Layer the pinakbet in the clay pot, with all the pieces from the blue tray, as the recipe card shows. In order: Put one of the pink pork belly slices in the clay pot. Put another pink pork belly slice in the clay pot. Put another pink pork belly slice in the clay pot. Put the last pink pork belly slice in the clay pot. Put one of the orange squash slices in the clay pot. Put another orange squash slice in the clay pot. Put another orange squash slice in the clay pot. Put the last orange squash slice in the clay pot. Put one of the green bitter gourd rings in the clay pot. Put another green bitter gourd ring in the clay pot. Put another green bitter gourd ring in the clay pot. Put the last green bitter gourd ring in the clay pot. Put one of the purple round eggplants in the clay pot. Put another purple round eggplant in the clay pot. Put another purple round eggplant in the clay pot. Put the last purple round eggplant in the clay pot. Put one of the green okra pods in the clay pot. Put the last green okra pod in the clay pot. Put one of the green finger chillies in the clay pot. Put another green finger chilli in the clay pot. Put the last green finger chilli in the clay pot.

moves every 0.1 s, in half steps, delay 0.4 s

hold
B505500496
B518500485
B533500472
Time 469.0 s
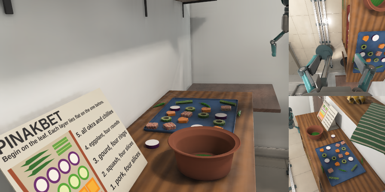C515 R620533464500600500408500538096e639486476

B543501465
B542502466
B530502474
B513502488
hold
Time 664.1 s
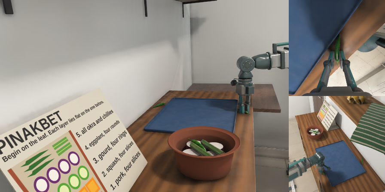C515 R614608545500600500596500528014e638549542

R485420478
R470406459500498500500
R449416431
R434436409
R424458394501498498500
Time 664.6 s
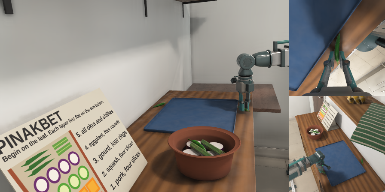C515 R614603545500600500596500528014e638547542

R420470388500496500500
R419478385
R419480385
R417480384498498499500
R417480384498496499500
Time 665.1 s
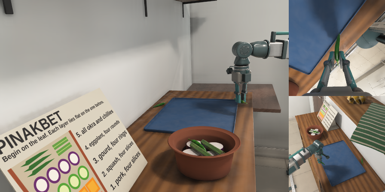C515 R602589529500600500596500529014e629534531

R417480384
R417480384
R417480384499498502500
R419480385499496502500
R419482385
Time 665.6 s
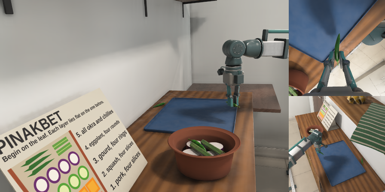C515 R585585506501600500595499532014e611530511

R419484383500496500500
R418488382
R418492382
R417496384498498499500
R417498384497496501500
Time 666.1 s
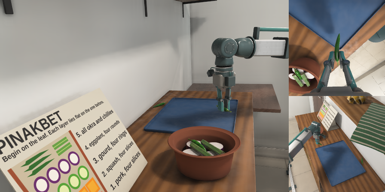C515 R568581483500600500594500534014e594527491

R417500384
R418500382499496502500
R418500382
R418500382500498500500
R417500384500498500500
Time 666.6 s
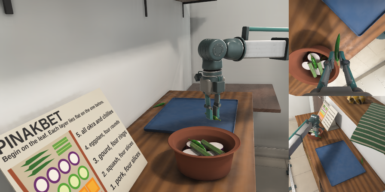C515 R551579459501600500593499536014e576525470

R418500387
R429500402500496500500
R444500422
R466500453
hold
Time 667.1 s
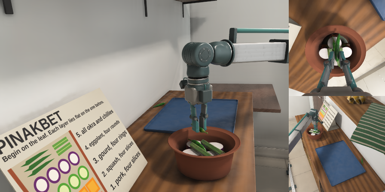C515 R534579435500600501593499537014e558525447

hold
hold
hold
R501518498497496501500
R503538499497490501500
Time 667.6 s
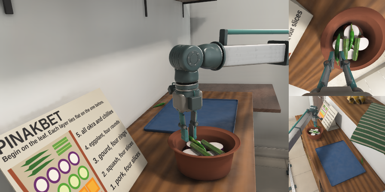C515 R525579423501600501592499539014e547525434

R503556499
R501562498500494500500
R500556500
R500542500
R500526500
hold
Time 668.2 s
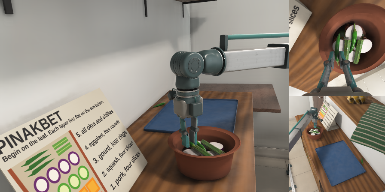C515 R525585423500600499591500542014e547529434

hold
hold
R500502500500500500505
hold
hold
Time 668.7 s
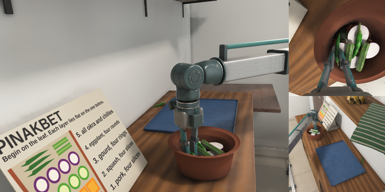C515 R525592423500600500590500543014e547536434

hold
R500486500
R501462503
R500440522500498500500
R497428553500492500500
R495436589500482500500
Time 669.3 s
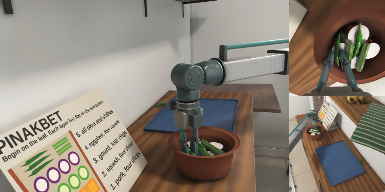C515 R525592423500600500590500543019e547536434

R493456619503472499500
R492480636503466499500
R492492642503462499500
R492498642501460498500
R491498644503458499500
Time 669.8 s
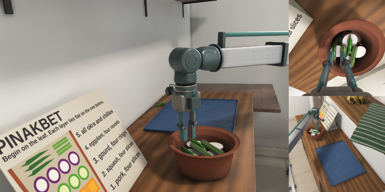C515 R525581432500600500588500548019e547527440

R491502644503458499500
R492504642502458501500
R493508643502458501500
R493510643502460501500
R491512644503460499500
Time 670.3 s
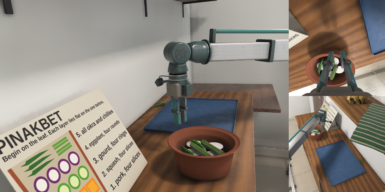C515 R523579460501600501571499570019e547525465

R491514644503460499500
R492516642502458501500
R492518642502458501500
R492518642502458501500
R492518642502460501500
